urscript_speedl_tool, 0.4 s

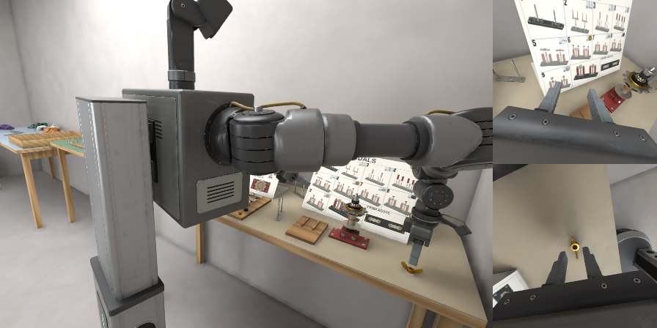R 519 437 615, 0 100 0, -65 0 -76, 30. L 253 326 944, 85 49 19, 21 0 -98, 50. Base. Camera 488, 1 27 96, 100 -5 0

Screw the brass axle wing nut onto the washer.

speedl(in_tool([-0.001, 0.000, 0.076, 0.00, 0.00, 0.00]), a=5) # right
rq_move(185) # right
speedl(in_tool([0.000, 0.000, 0.000, 0.00, 0.00, 0.00]), a=5) # left
rq_move(140) # left
set_base([0.000, 0.000, 0.000])
